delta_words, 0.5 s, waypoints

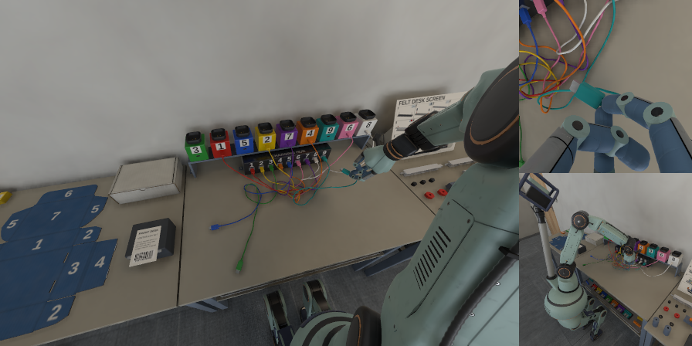R 348 486 427, -30 92 25, 71 39 -59, 11, tips 0 28 102, 7 1 144, -6 1 144. Base. Camera 644, 0 75 66, 100 0 0

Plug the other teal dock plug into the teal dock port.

R right 10 up 6 away 124 cw 37 tipright 1 close 2t500500500i490500495m511498494 B500500500
